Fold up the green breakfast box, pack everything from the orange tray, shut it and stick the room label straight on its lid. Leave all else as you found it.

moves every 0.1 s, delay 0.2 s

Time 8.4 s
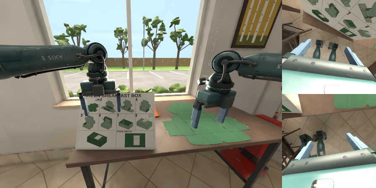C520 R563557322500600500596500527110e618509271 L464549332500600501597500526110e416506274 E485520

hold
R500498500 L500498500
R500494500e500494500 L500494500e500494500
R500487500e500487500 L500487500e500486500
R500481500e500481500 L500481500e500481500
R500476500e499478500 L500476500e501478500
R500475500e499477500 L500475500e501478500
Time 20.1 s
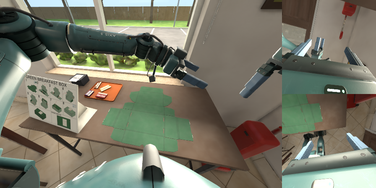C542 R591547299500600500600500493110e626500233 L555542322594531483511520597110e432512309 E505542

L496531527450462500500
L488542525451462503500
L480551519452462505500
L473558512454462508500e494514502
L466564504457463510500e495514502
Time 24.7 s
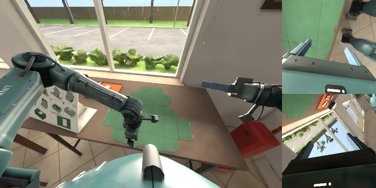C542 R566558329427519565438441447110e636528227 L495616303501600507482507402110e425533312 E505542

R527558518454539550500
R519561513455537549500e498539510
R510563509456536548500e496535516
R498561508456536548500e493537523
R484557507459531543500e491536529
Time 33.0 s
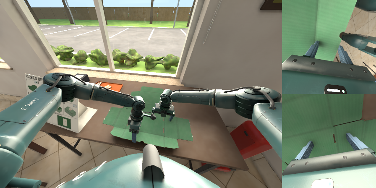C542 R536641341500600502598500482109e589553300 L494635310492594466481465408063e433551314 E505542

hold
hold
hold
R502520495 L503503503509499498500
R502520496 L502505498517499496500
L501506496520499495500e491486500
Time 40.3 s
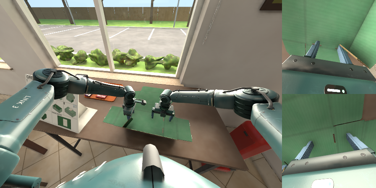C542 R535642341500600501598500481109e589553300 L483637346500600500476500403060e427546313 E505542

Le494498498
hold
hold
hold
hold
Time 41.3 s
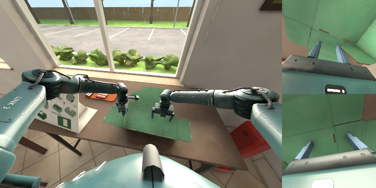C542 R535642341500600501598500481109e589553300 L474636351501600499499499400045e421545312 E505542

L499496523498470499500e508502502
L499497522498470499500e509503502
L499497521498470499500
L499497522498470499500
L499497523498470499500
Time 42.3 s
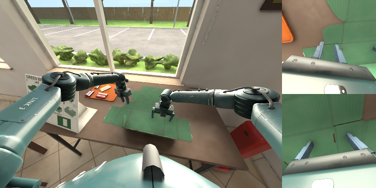C542 R535641341500600501598500481109e589553300 L472630373508600497590491456035e431549314 E505542

hold
L500502502
hold
L500504502
L500513502
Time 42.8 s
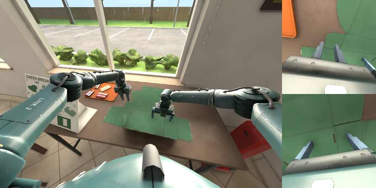C542 R535641341500600501598500481109e589553300 L472629377510599498597490477035e436550314 E505542

L500523502
L500526502
L500523502500499501500
L501518502
L501513502
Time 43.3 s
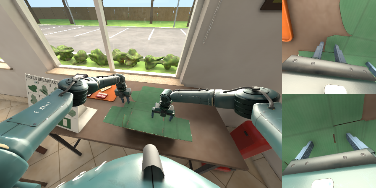C542 R535641341500600501598500481109e589553300 L471637377510599498597490476035e440555314 E505542

L500508502
hold
hold
R502521496 L503505501
R502522497 L505504500
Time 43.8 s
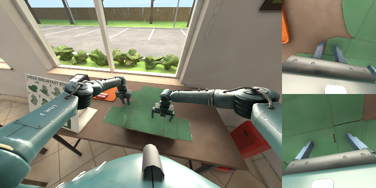C542 R535641342500600502598500481109e589553300 L471640378509600498597491477034e444559314 E505542

L508503500
L510503499
L508503500
hold
hold
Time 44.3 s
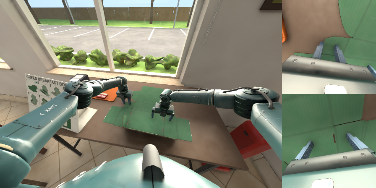C542 R535641342500600501598500481109e589553300 L473640377508600499597492477036e444558314 E505542

L504501501499501500500
L505500501500501501500
L505498501500500503500
L505496501501500505500
L505495501501500508500
L506495500502500509500
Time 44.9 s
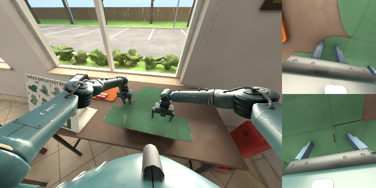C542 R535641342500600501598500481109e589553300 L474639377505600499597495477036e444558314 E505542

L506495500502501510500
L507495500502501510500e515490502
L507495500502500511500
L508495500502500511500
L508496500502500512500
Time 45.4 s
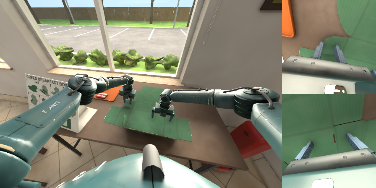C542 R535641342500600501598500481109e589553300 L474636377487599503596513477036e449553315 E505542

L508496500502501511500
L507498500501501507500
Le503503499
L504503501500500499500
hold
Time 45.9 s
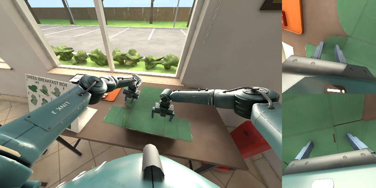C542 R535641342500600501598500481109e589553300 L476632377467594508591534478036e458552314 E505542

hold
L500508502497500491500
L496512503495500484500
L494513503495501480500
L494512503495501480500
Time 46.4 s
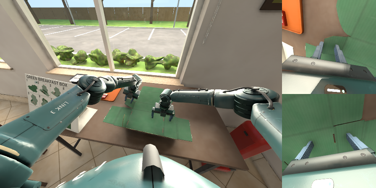C542 R535641342500600501598500481109e588553300 L476633377471595507593530479036e455553314 E505542

L494513503495500481500
L496513504495499483500
L502508502497500489500
L508500500
L509491500499500499500
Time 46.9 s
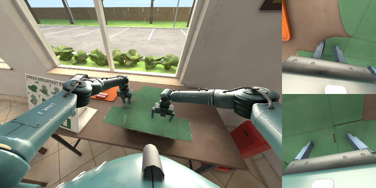C542 R535641342500600501598500481109e589553300 L473638377505600499597494477035e443558314 E505542

L510485499
L514483498
R501522497 L517482497
L522484496e503484503
L527486495e507486502
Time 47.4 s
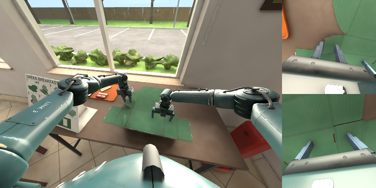C542 R535641342500600501598500481109e589553300 L476632377509600498597491477037e440554314 E505542

L530491494499500497500
L530496494498500495500
L531500495498500493500
L532504495498500493500
L531511495498500494500
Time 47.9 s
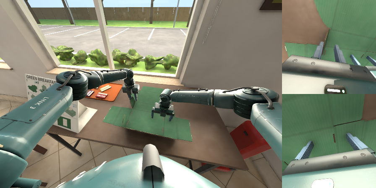C542 R535641342500600501598500481109e589553300 L490625373514599497596486477035e444550315 E505542

L528517495498500494500
L521521497499500495500
L515523498499500497500
L511522500499500498500
L507518500
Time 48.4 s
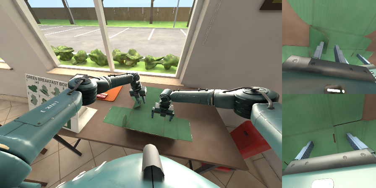C542 R535641342500600501598500481109e588553300 L503630370524597495594476478035e450555314 E505542

L501507502500500501500
L496495503500500502500
L489483505501500504500e485483506
L482477507501500506500e482477506
L474480509501500509500e485478504
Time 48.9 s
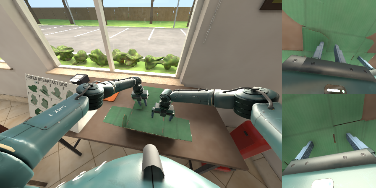C542 R535641342500600501598500481109e588553300 L506635369524597494594475478035e454558313 E505542

L471486509501500510500e489482503
L479494507501500507500
hold
hold
hold
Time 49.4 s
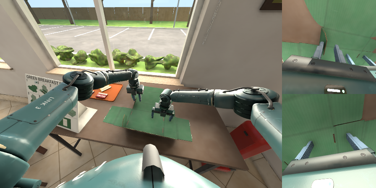C542 R535641342500600501598500481109e589553300 L494625372511599498597489477035e447549315 E505542

hold
hold
L501504502
hold
hold
hold
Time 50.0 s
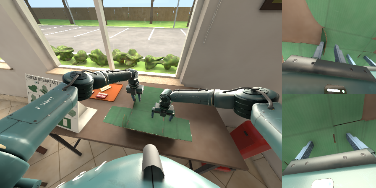C542 R535641342500600501598500481109e589553300 L494625372511599498597489477035e447549315 E505542

R501517497 L491486500500500503540
R501512498500498500500 L482473497501500505540
R501508498 L481476486504500504540
R501504498500499500500 L485488473505500503540
R500500499 L487494464506500502540e460474493
R500493498500498500500 L486498456507500501540e461475490
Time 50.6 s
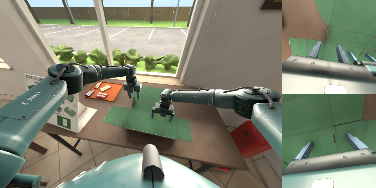C542 R535641341500600501598500481109e589553299 L487617367505600502597495477060e433538314 E505542

R500482498500497500500 L485504450508500501537e463479488
R502465495500492500500 L490519462505500500500e478497493
R503452489500486500500 L496535481e496515500
R503454481499480500500 L499546494e507525504
R500463473499476500500 L500546498e510525504
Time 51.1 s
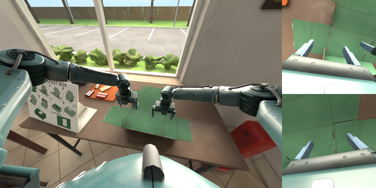C542 R536633339500600501599500487110e592548299 L481618348504599514597500477100e419531310 E505542

R497479464499472499500 L500537499e509522503
R495493457499469499500 L500528500e508515502
R495500454499468500500 L500520501e506511501
R494501453500468500500 L500517500
R494502453500468500500 L500515499
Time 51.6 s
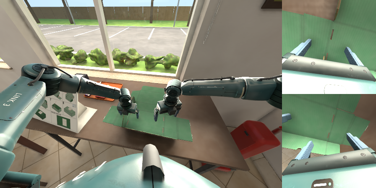C542 R535616324500600500595499532110e601538294 L481638346503599513597500477110e423542312 E505542

R494503455499468499500
R495502456499468499500 L500515499
R494501455499468499500e498497502
R494501455499468500500e493496504
R494501458499470500500
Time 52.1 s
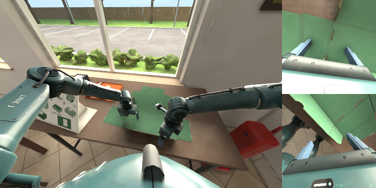C542 R532617297500600501555499583110e603538293 L481640347503599514597500477110e424544313 E505542

R496501473499480500500
R499502490
hold
hold
R500500502
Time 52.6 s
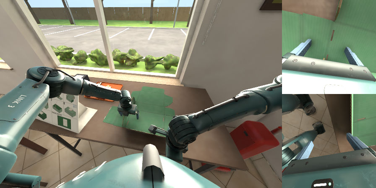C542 R531617282500600501522499597110e601537295 L481640347503599514597500477110e424544313 E505542

hold
R500500503
R499501504
hold
R500501502
hold
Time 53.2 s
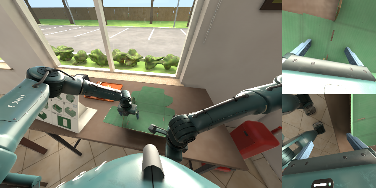C542 R530617282500600501523499597110e601537295 L481640347503599514597500477110e424544313 E505542

hold
R503520503 L499517498
R506539505500499500500 L497519497
R510546506
R512541508500499500500
R519529511
R524515517
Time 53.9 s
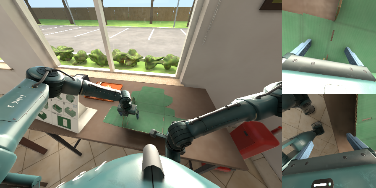C542 R533630283500600501522499597110e601545294 L481640347503599514597500477110e423544313 E505542

R523505525e515488490
R517502530e508488495
R508500534
R499500535
R488500534
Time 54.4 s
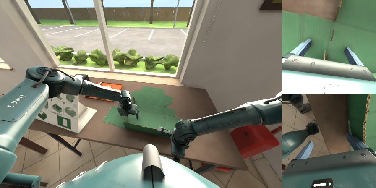C542 R543637295500600501522499598109e608544290 L481640347503599515597500477110e423543313 E505542

R480500529
R473500521
R468501513
R467501503
R468501494e473504513
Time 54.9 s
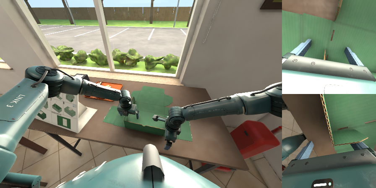C542 R536637308500600501522500598110e600544295 L481640347503599514597500477110e423543313 E505542

R473501487e478502510
R479502484
R487502487
R494501494
R505500508
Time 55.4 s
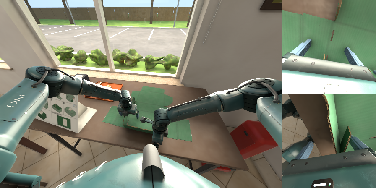C542 R521637303500600501522499598110e588547301 L481640347503599514597500477110e423543313 E505542

R516500521
R524499529
R525498531
R519495536
R512494539
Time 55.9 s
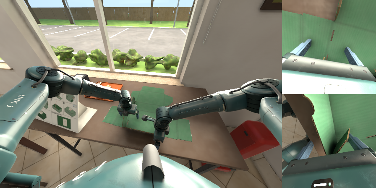C542 R525637308500600501522499598110e591546300 L481640347503599514597500477110e423543313 E505542

R507495533e497494502
R504496524
R502490512
R500480502
R499463496
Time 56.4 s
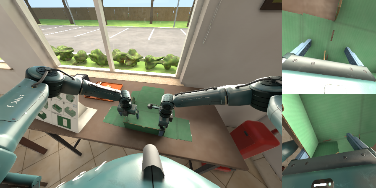C542 R532634324500600500522500598110e593543299 L481640347503599514597500477110e423544313 E505542

R499454494
R500467496
R500488499
hold
hold
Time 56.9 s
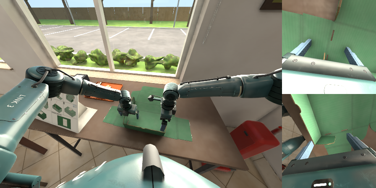C542 R532617323500600501522499598110e597535297 L481640348503599515597500477110e423544313 E505542

hold
R499502502
R505502506499506500460e501497499
R515502512499518500460
R523501517500528500460
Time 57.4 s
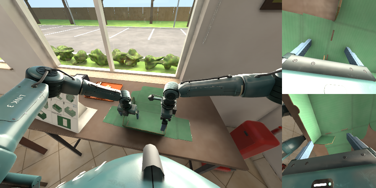C542 R532617323500600501522499598110e597534297 L481640347503599514597500477110e423544313 E505542

R524501519500531500460
R524502519500531500460
R523503519500530500460e509500494
R522505520500530501462e506501496
R521507522499530502500e506504496
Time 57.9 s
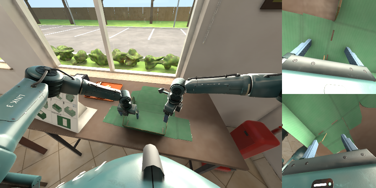C542 R544617331500600501567499574068e603534293 L481639347503599514597500477110e423543312 E505542

R520511523499530502500e502507499
R518514526499530503500
R515516527499530504500
R515518528500530504500
R515519528500529503500
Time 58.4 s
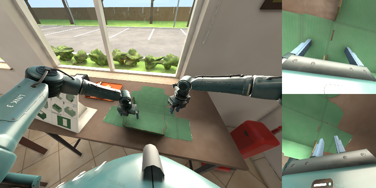C542 R554621343496600500596504527035e604539293 L481640347503599515597500477110e423543313 E505542

R515518528500529503500
R511514522500523503500
R505508511500512502500e496504503
R501503504
hold
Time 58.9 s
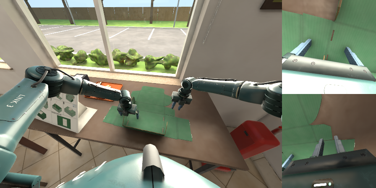C542 R560629354491600502598509481035e601545294 L481640347503599514597500477110e423543312 E505542

hold
hold
hold
R500503501
hold
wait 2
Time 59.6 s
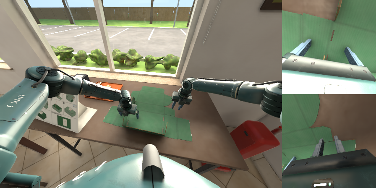C542 R561630355491600503597510479035e601545295 L481640347503599514597500477110e423543313 E505542

R498513502
R497523502
R497527502
R498523502
R499518502
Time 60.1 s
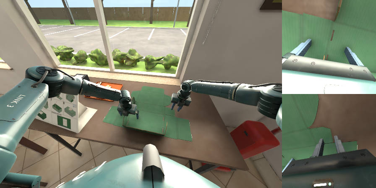C542 R560634355491600503597510479035e599548295 L481640347503599515597500477110e423543313 E505542

R499513502
R499508502
hold
hold
R497505502 L498520496
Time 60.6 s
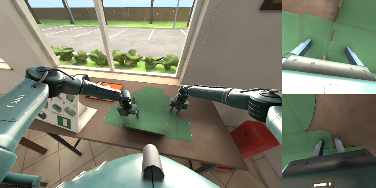C542 R560641355491600503597509479035e597552296 L481640348503599515597500477110e423544313 E505542

R494504503 L498521496
R491504503
R490504504
R492504503
hold
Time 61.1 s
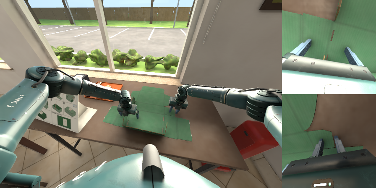C542 R558641356492600502597508478036e595553297 L481640348503599515597500477110e423544313 E505542

hold
R495501502500500500500
R495499502499500498500e495494503
R495497502498500496500e491492506
R495495502498500494500
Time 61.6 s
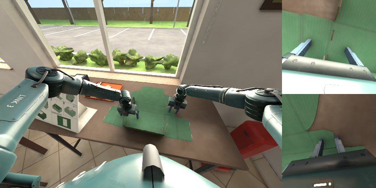C542 R558641356494600502597507478036e595552297 L481640348503599515597500477110e423544313 E505542

R495495502498500493500
R494495502498500492500
R494494502497500490500
R493494502497500490500
R493494502497500490500
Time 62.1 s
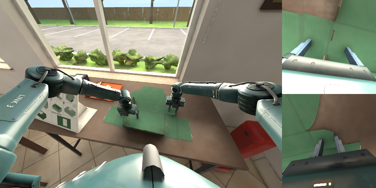C542 R557638356508600499597492478036e589549300 L481640347503599515597500477110e423543313 E505542

R492494502497500489500
R492494503497500489500
R492495502497500490500
R493498502498500494500
hold
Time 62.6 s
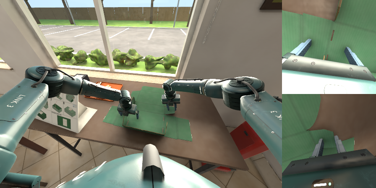C542 R556634356529595494593470479036e578547304 L481640348503599515597500477110e423543313 E505542

hold
hold
R499507501501500509500
R503511500503500516500
R505513499504500520500e539501488
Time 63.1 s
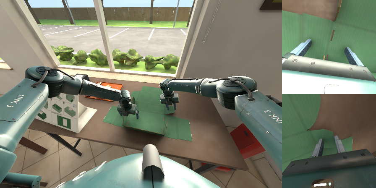C542 R555634356533594493592467480037e574547305 L481640348503599515597500477110e423543313 E505542

R506512499504499520500e537503487
R505512500504500519500e533506485
R504513501504500517500
R499509502503500512500
R494502503501500506500
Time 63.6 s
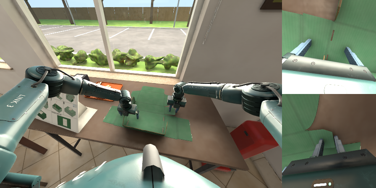C542 R558640355496600501598504479035e594550298 L481640347503599515597500477110e423544313 E505542

R492493504
R491487504
R488482504
R484481505
R480483506
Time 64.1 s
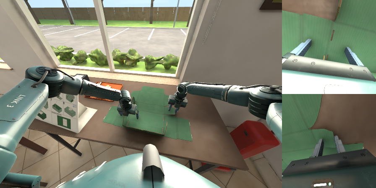C542 R557636356492600502597509479037e596550297 L481640348503599515597500477110e423544313 E505542

R475485507
R471489508500500503500e487495507
R470493508501500504500e486497508
R470498509501500506500e487502506
R469501509501500507500e487506505
